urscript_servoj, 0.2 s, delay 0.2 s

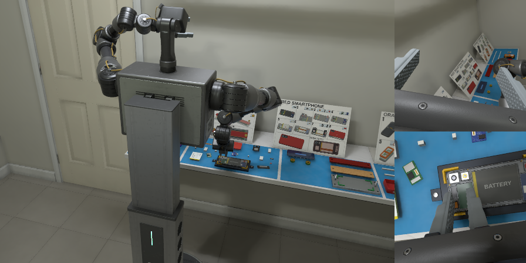R joints 74 23 -124 120 -59 -62 -2, 423 -178 69, 49 3 -87, 7 -100 0, 18. L joints 104 35 -38 137 -64 -14 -62, 406 29 735, 46 -88 -7, -82 -39 -42, 110. Torso joints 863. Base. Camera -1124 -441 1033, 85 23 -47, 28 -96 3
servoj([1.2843, 0.3999, -2.1718, 2.0942, -1.0315, -1.0896, -0.0337]) # right
rq_move(212) # right
servoj([1.8118, 0.6027, -0.6672, 2.3962, -1.1236, -0.2445, -1.0863]) # left
rq_move(0) # left
set_torso([0.863])
set_base([0.000, 0.000, 0.0000])

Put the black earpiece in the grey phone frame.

servoj([1.3247, 0.7628, -2.2144, 2.0638, -0.3655, -0.8429, -1.0740]) # right
servoj([1.8097, 0.6074, -0.6645, 2.3982, -1.1222, -0.2415, -1.0867]) # left
set_base([0.000, 0.000, -0.0001])
